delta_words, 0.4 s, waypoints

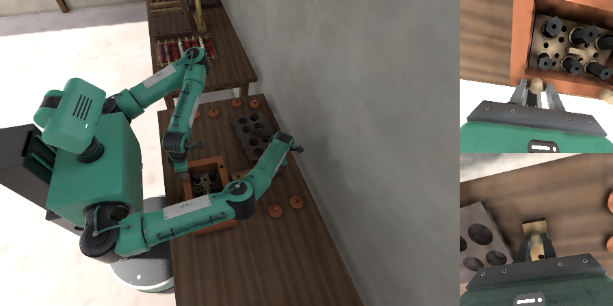R 222 1004 604, -1 100 1, 23 1 -97, 24. L -193 879 501, 0 100 -1, 23 -1 -97, 42. Base. Camera 1788, 0 83 56, 100 0 0

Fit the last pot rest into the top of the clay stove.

R up 1 tipnear 1 close 11 L up 14 tipaway 0 B501500500
